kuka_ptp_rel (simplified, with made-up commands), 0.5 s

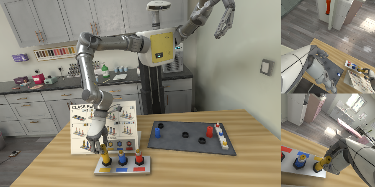R joints 74 87 -117 76 -114 28 -99, 553 -684 114, 0 1 -100, 66 -75 0, 19, tips 16 32 134, 26 68 135, 7 67 135, -11 45 63. L joints 111 2 -31 31 71 -101 80, 694 -203 586, -43 -54 -73, -79 -17 59, 104, tips 9 10 133, 25 -112 135, 6 -113 135, -11 -113 131. Torso joints 893. Base. Camera 1109 -708 593, -83 38 -40, 46 88 -12

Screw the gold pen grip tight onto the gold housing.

R: PTP_REL {A1 0.19, A2 -0.73, A3 0.77, A4 0.28, A5 -0.91, A6 4.81, A7 5.73}
R: GRIP(4.5)
R: SET_ring({ring_x 0.0, ring_y 1.5, ring_z -1.7})
L: PTP_REL {A1 -0.03, A2 0.01, A3 0.01, A4 0.10, A5 -0.01, A6 -0.03, A7 0.06}
